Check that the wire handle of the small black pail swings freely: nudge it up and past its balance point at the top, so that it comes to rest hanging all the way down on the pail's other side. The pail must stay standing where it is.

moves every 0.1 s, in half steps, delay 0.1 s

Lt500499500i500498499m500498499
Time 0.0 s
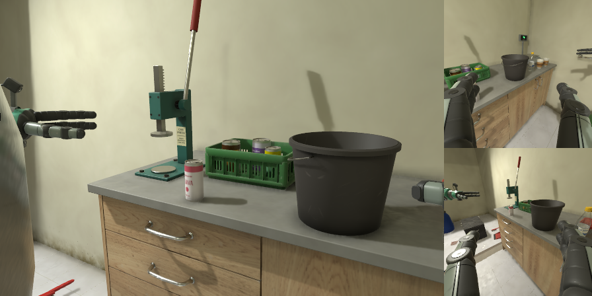C512 R560522321467512593594498534126t500425646i512574647m488574647e541481222 L435522411597507523523503403126t500575645i512426647m488426647e361467357

Lt500501499i500485493m500485493
Lt500488504i500479488m500479488
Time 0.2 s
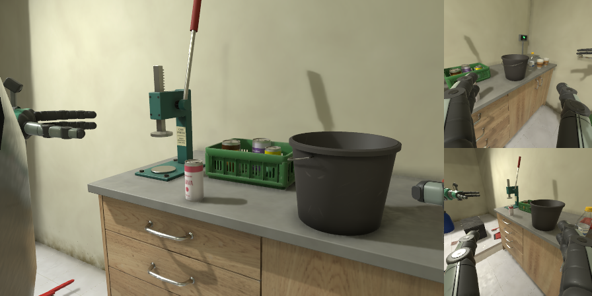C512 R560522321467512593594498534126t500425646i512574647m488574647e541481222 L435522411597507523523503403126t500575645i512425646m488425646e361467357

Lt500471508i500480488m500480488
Lt500471508i500482487m500482487
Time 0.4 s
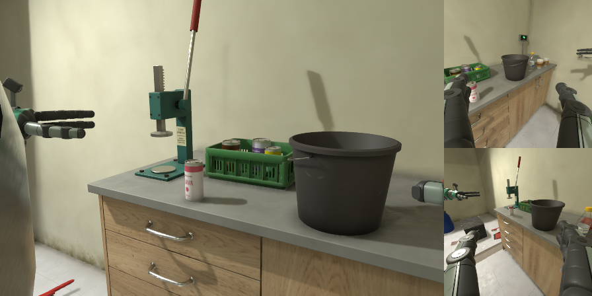C512 R560522321467512593594498534126t500425646i512574647m488574647e541481222 L435522411597507523523503403126t500570647i512411639m488411639e361467357

Lt500467504
Lt500465498
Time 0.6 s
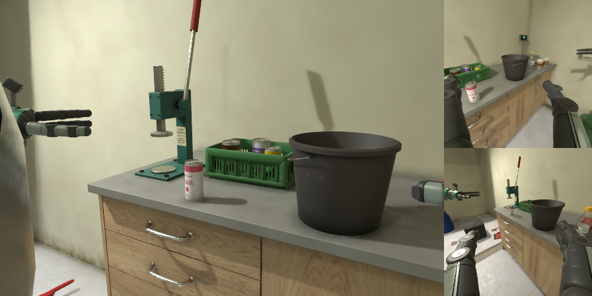C512 R560522321467512593594498534126t500425646i512574647m488574647e541481222 L435522411597507523523503403126t500549653i512400632m488401632e361467357

Lt500467497
Lt500469494
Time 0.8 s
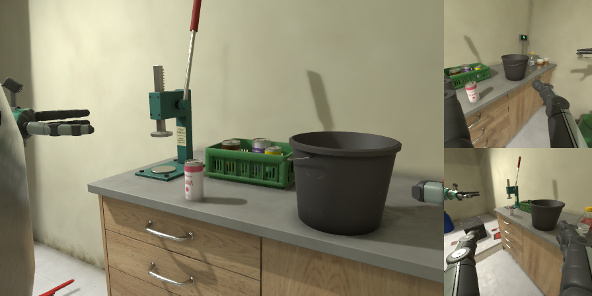C512 R560522321467512593594498534126t500425646i512574647m488574647e541481222 L435522411597507523523503403114t500528652i512397629m488397629e361467357

Lt500471491
Lt500473489
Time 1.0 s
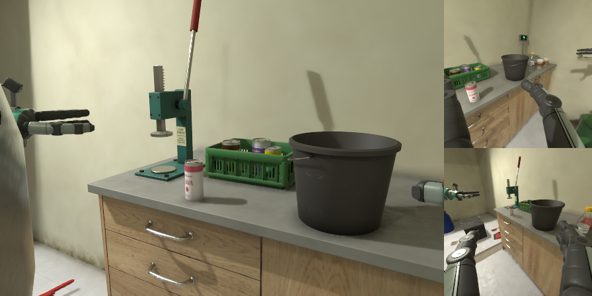C512 R560522321467512593594498534126t500425646i512574647m488574647e541481222 L435522411597507523523503403096t500510649i512397629m488397629e361467357

Lt500480490
Lt500487491
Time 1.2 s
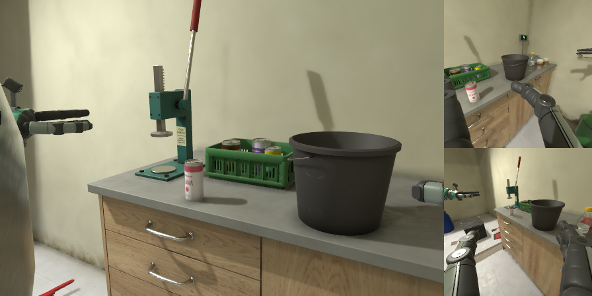C512 R560522321467512593594498534126t500425646i512574647m488574647e541481222 L435522411597507523523503403079t500493643i512397629m488397629e361467357

Lt500491491
L507502503503502503500t500493491
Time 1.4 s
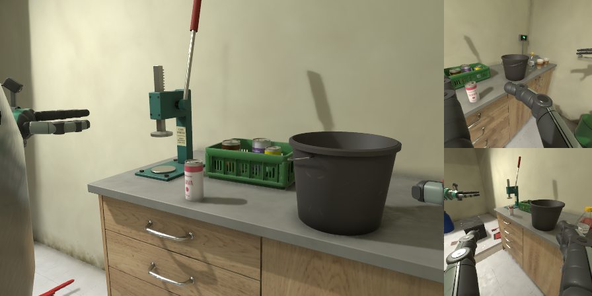C512 R560522321467512593594498534126t500425646i512574647m488574647e541481222 L435522411597507523523503403070t500484636i512397629m488397629e361467357

L517502505508506508500t500493490
L530504511513510514500t500494488
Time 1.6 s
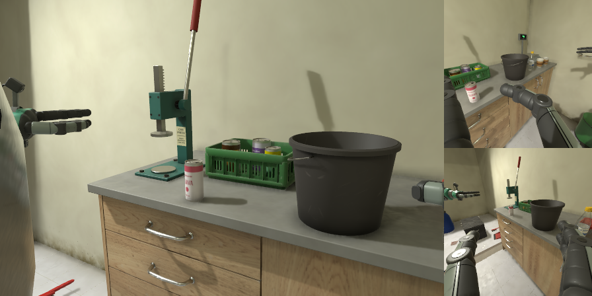C512 R560522321467512593594498534126t500425646i512574647m488574647e541481222 L436522411597508522522505402067t500481632i512397629m488397629e361467357

L541506515517514520500t500494487
L551504517521516522500t500495486
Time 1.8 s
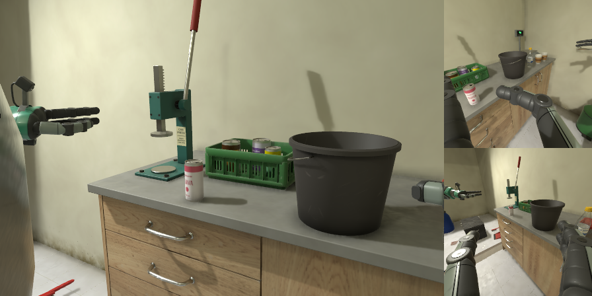C512 R560522321467512593594498534126t500425646i512574647m488574647e541481222 L440523412597513518516512402063t500477624i512397629m488397629e364466359

L555504519523514523500t500496486
L555506519522514525500t500498487e562480517
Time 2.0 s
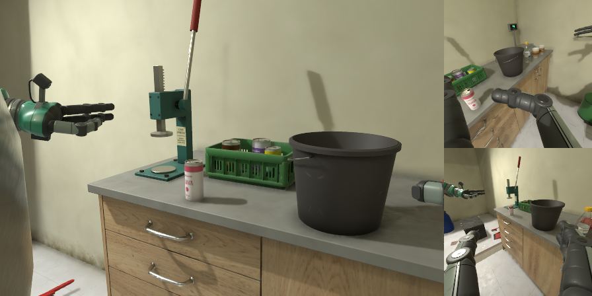C512 R560522321467512593594498534126t500425646i512574647m488574647e541481222 L445524414597520513508521403060t500474616i512397629m488397629e368464362

L558504518522516525500e569480516
L559506519523516523500e568484514
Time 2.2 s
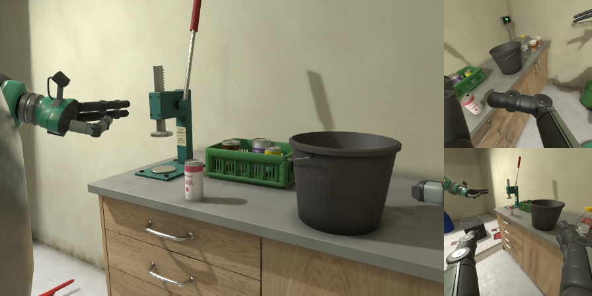C512 R560522321467512593594498534126t500425646i512574647m488574647e541481222 L452525416595529509500529404058t500472608i512397629m488397629e375462364

L559506519521514522500
L559506520520514524500
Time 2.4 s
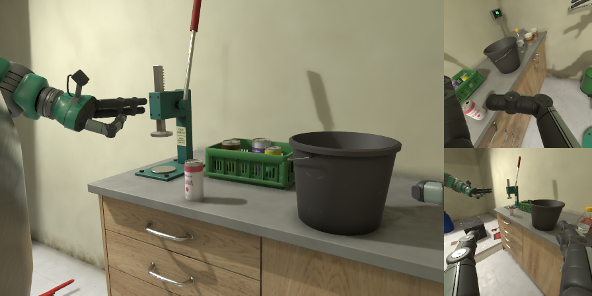C512 R560522321467512593594498534126t500425646i512574647m488574647e541481222 L458526418593536505491537407058t500472605i512397629m488397629e383460366

L559506520522514525500
L561506521523514523500
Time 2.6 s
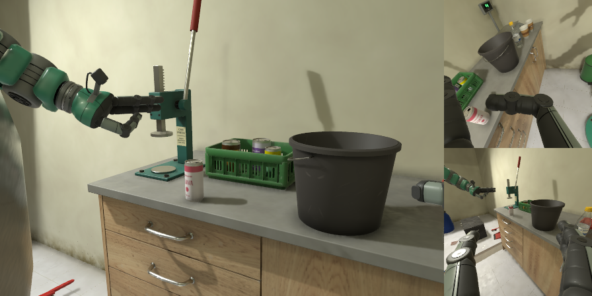C512 R560522321467512593594498534126t500425646i512574647m488574647e541481222 L465527420589545503481543411058t500472605i512397629m488397629e391458368

L561506519521516522500
L559508519521516522500
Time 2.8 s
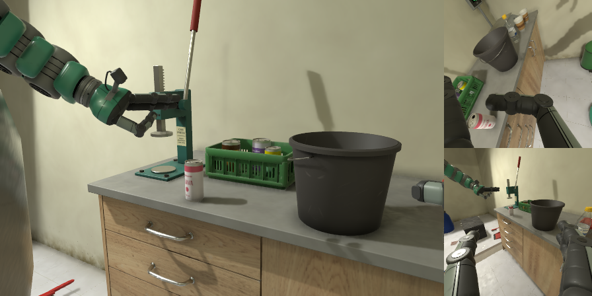C512 R560522321467512593594498534126t500425646i512574647m488574647e541481222 L471527423585552502472548417058t500472605i512397629m488397629e399457368

L558508518523516523500e579502498
L558508518523514523500
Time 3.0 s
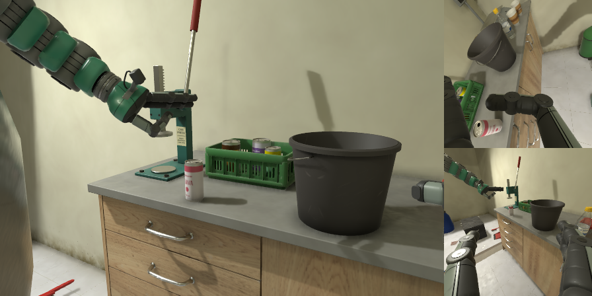C512 R560522321467512593594498534126t500425646i512574647m488574647e541481222 L478528425580560500462551423058t500472605i512397629m488397629e407457370

L558506518521514522500
L556508517521516522500
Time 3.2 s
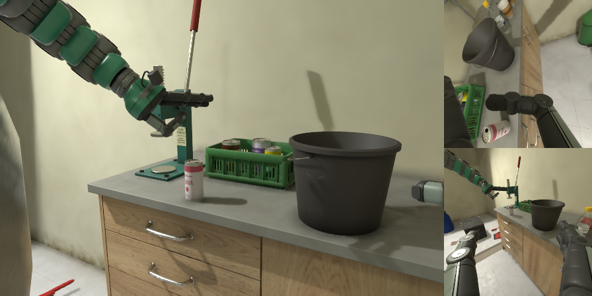C512 R560522321467512593594498534126t500425646i512574647m488574647e541481222 L484529427574567501453554430058t500472605i512397629m488397629e416458369

L554510516521516522500
L552510515521516522500
